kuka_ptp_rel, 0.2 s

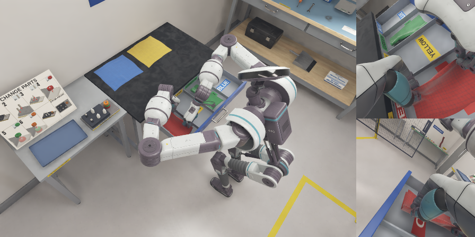R joints 125 21 -101 130 63 -43 28, 420 204 787, 0 9 -100, -2 100 9, 0, tips 21 47 154, 28 62 155, 6 59 154. L joints 128 61 -99 122 95 -68 -30, 585 209 784, 0 33 -94, -1 94 33, 0, tips 21 -41 153, 29 -59 154, 7 -58 154. Torso joints 276. Base. Camera -5 928 2158, 31 -44 -84, -75 -66 7

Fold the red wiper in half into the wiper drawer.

R: PTP_REL {A1 -0.66, A2 0.75, A3 -0.41, A4 0.14, A5 -0.55, A6 0.65, A7 -0.54}
L: PTP_REL {A1 -0.27, A2 -1.08, A3 -0.41, A4 -0.08, A5 -1.36, A6 -0.35, A7 1.28}
